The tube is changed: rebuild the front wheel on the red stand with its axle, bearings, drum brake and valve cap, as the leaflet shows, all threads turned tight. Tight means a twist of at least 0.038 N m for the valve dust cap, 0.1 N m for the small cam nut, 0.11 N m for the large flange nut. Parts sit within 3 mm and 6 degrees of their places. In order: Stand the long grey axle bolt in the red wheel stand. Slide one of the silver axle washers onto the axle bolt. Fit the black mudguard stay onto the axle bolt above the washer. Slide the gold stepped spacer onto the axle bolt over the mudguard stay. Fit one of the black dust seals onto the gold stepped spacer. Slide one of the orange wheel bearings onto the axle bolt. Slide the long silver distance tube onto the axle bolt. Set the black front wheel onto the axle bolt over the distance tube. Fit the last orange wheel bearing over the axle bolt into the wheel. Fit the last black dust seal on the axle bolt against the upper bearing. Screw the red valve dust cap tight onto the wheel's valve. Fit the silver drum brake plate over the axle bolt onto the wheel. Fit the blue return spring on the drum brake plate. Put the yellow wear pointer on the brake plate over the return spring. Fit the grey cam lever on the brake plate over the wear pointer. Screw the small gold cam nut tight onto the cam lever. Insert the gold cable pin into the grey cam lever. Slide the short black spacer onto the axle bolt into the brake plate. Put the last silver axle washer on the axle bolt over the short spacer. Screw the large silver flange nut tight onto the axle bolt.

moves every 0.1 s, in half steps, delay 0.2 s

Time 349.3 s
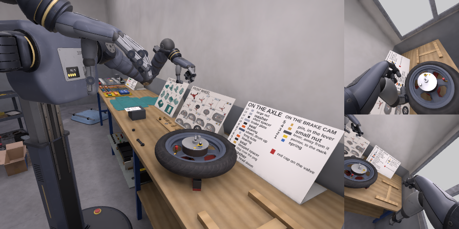C520 R474515346525597507593474527096t515489624i521603625m504605626r487605622l472603603e374502299 L519544470508598484418516555017t517475606i517431608m506457574r490460566l479461560e457545547

L496612566506438520500
L486610572508436516500e444520514
L478604576510436512500e442510518
L472596578512438506500e444504518
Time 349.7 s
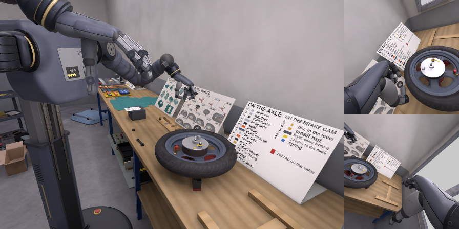C520 R474515346525597507593474527096t515489624i521603625m504605626r487605622l472603603e374502299 L518567483498599488401500514017t517475606i517431608m506457574r490460566l479461560e445551550

L468584578512444502500e444502516
L466570572512452498500e450500516
L466554564512458496500e456496514
L470542552510466496500e466496510
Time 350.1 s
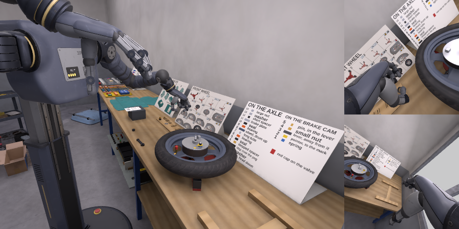C520 R474515346525597507593474528096t515489624i521603625m504605626r487605622l472603603e374502299 L512587500498600494405496469017t517475606i517431608m506457574r490460566l479461560e432552554

L476530538508476496500e474496506
L484518524506486498500e484498504
L492508512504494498500e492498502
L498502504
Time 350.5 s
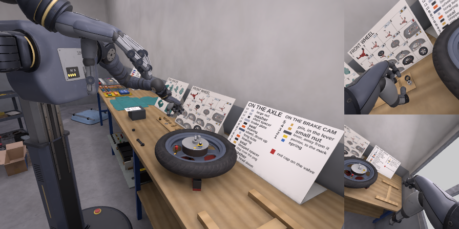C520 R474515346525597507593474527096t515489624i521603625m504605626r487605622l472603603e374502299 L506596511502600500414502449017t517475606i517431608m506457574r490460566l479461560e426551555

hold
hold
hold
L482514492t500497500i500503500
L462530484t500498500i500503499m500500499l500500499
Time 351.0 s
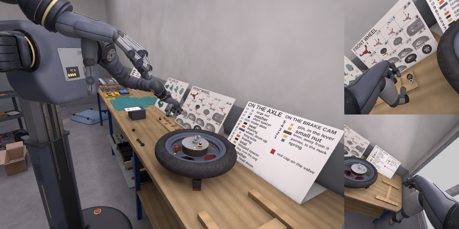C520 R474515346525597507593474527096t515489624i521603625m504605626r487605622l472603603e374502299 L506596512503600502415503448017t517475606i517431608m506457574r490460566l479461560e425551555

L440548474t500498500i500502500m499500500
L424560466i500502499m500500499
L412564458i500501500m500500501e442524482
L402564456t500499499i500502499m501500500e438522480
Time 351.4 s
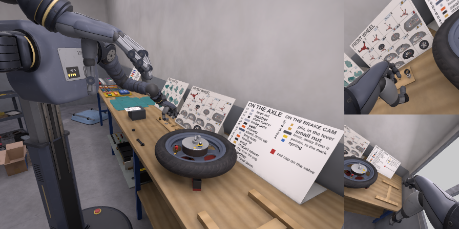C520 R474515346525597507593474527096t515489624i521603625m504605626r487605622l472603603e374502299 L494606506503600502415503448013t517473606i517433608m506457574r490460566l478461559e417555553

L398558454t501500500i500499500m500500501l500500501e434520476
L396550452t500500501e432516472
L400540454t500501501i500499501e436512472
L410530460
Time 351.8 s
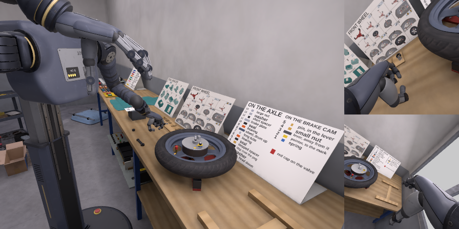C520 R474515346525597507593474527096t515489624i521603625m504605626r487605622l472603603e374502299 L474617497503600502415503448012t518472606i517434607m506457574r490460566l478461560e402559548

L432520470498500502500
L456512480
L480506490
L494502498
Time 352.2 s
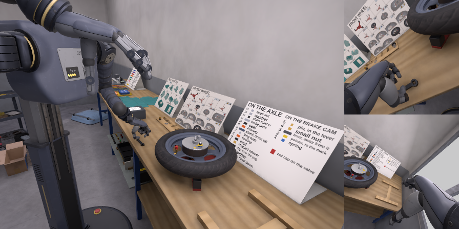C520 R474515346525597507593474527096t515489624i521603625m504605626r487605622l472603603e374502299 L456623489502600501415502448013t517473607i517433608m506457574r490460566l478461560e392560544

hold
hold
L508514506502496500500
L514528510502494500500
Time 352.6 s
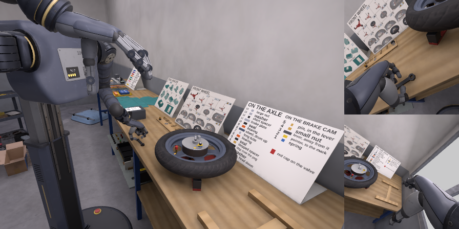C520 R474515346525597507593474527096t515489624i521603625m504605626r487605622l472603603e374502299 L455624489502600501415502447013t517473607i517433608m506457574r490460566l478461560e392560543

L512530508
L506526504
L502520500
L498512500e504502500
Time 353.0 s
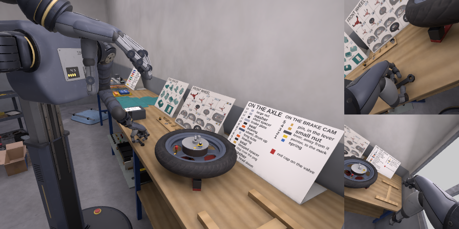C520 R474515346525597507593474527096t515489624i521603625m504605626r487605622l472603603e374502299 L458630490502600502416503445013t517473607i517433608m506457574r490460566l478461560e392562541

L498506500e504500502
Le502500502
hold
hold
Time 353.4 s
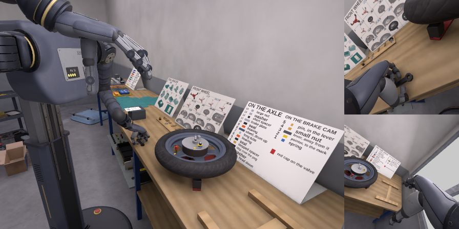C520 R474515346525597507593474527096t515489624i521603625m504605626r487605622l472603603e374502299 L457631490502600502416503445013t517473606i518433608m506457574r490460566l478461560e393562541

hold
Lt500496500i500504500
Lt500495500i500505500
Li500505500
Li500505500
Li500505500
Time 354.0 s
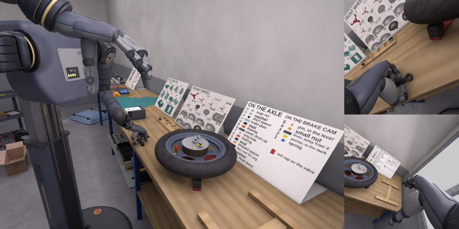C520 R474515346525597507593474527096t515489624i521603625m504605626r487605622l472603603e374502299 L457631490502600502416503445006t517469606i518438608m506457574r490460566l478461560e393562541

Lt500498500i500505500
Lt500497500i501505500
Lt500496500i500501500
Lt500499499i500502499l501500499
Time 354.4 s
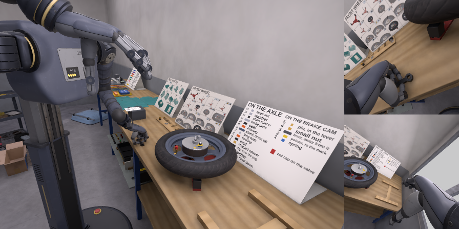C520 R474515346525597507593474527096t515489624i521603625m504605626r487605622l472603603e374502299 L457631490502600502416503445002t517466607i518442608m506457574r490460566l478461560e393562541

Lt501497497i501504497m500500497r500500498l501500498
Lt501494496i501507496r500500497l501500497
Lm500500497
L500500500t500493497i501508496m500500497r500500497l501500497
Lm500500497r500500497
Lm500500497l500500498
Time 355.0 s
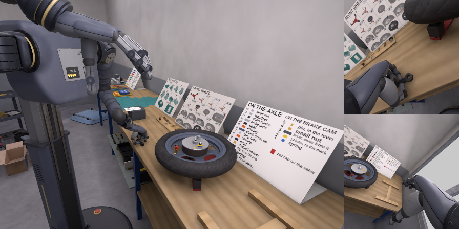C520 R474515346525597507593474527096t515489624i521603625m504605626r487605622l472603603e374503299 L457631490502600502416503445001t518466606i518443607m506457571r490460563l479461557e393562541

Lm500500497r500500497l500500498
hold
L500498500m500500497r499499497l500499498
L500484500
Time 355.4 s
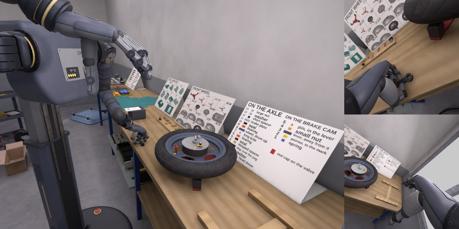C520 R474515346525597507593474527096t515489624i521603625m504605626r487605622l472603603e374502299 L457631490502600502416503445001t518466606i518443608m506457567r491460559l479461554e393562541

L504470502
L520464504500508498500m500499498r500499499l500499499
L542462506500518498500
L570456508500528500500e566476542
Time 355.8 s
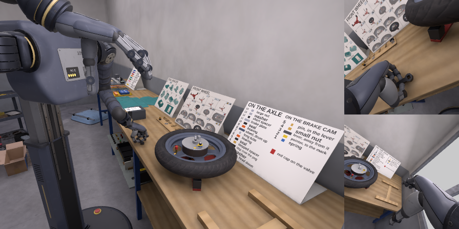C520 R474515346525597507593474527096t515489624i521603625m504605626r487605622l472603603e374503299 L458627490502600502416502446001t517466606i518443608m506456565r490459557l479460552e394561543

L594450512500536502500m500499499r500499499l500499499e590464552
L608446514500542500500e602448558
L610444516500544500500
L612442514498546500500
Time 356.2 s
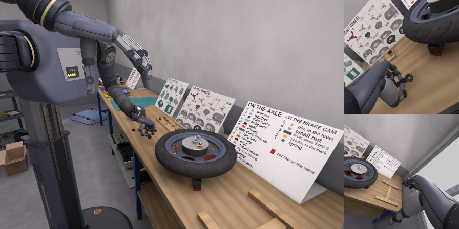C520 R474515346525597507593474527096t515489624i521603625m504605626r487605622l472603603e374502299 L478616493503600501404503471002t517466606i518443608m506455562r490458556l478458551e412553554

L612442514498546500500
L612442514500544500500
L612444514500544500500
L612444510498546500500
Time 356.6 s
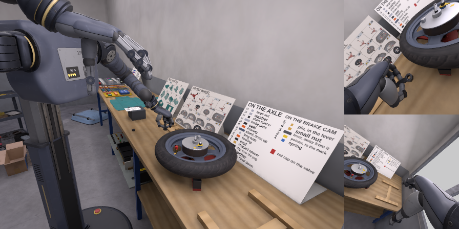C520 R474515346525597507593474527096t515489624i521603625m504605626r487605622l472603603e374502299 L503603496502600501400502505002t517466606i518443608m506455562r490458556l478458551e433535563

L612444504498548500500
L604452486498546500500
L594462466498546498500
L576474434498548500500
